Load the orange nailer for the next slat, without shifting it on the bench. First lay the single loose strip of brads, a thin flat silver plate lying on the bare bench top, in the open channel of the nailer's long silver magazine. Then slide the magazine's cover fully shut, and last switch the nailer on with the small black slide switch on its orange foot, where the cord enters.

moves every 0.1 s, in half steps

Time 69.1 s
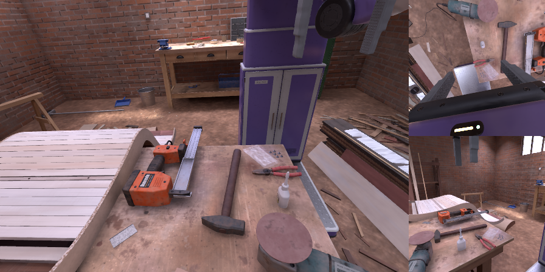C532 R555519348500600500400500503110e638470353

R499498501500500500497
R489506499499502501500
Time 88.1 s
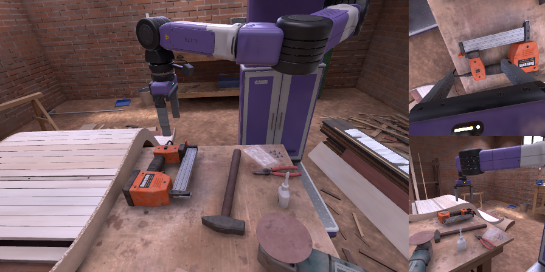C532 R466576391500600500490500400110e545515362

R501496501
hold
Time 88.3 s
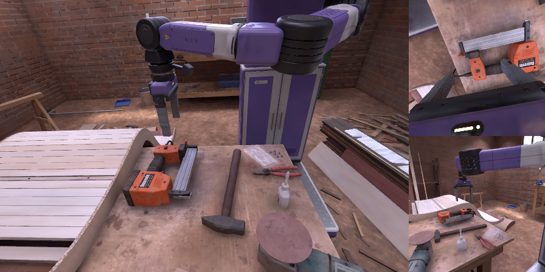C532 R466576391500600500490500400110e545515362

hold
hold
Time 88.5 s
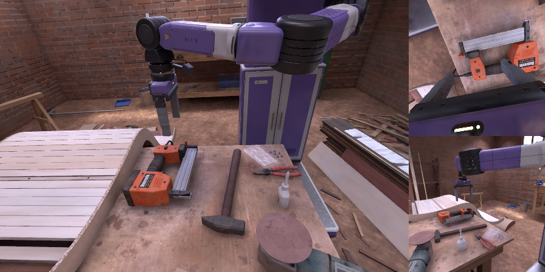C532 R466576391500600500490500400110e545515362

hold
hold
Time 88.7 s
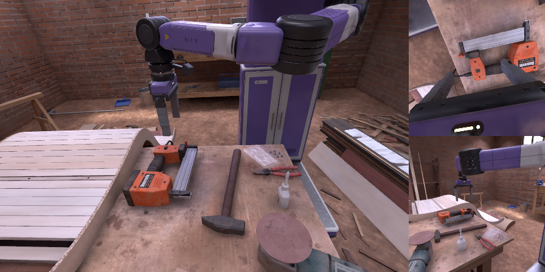C532 R466576391500600500490500400110e545515362

done
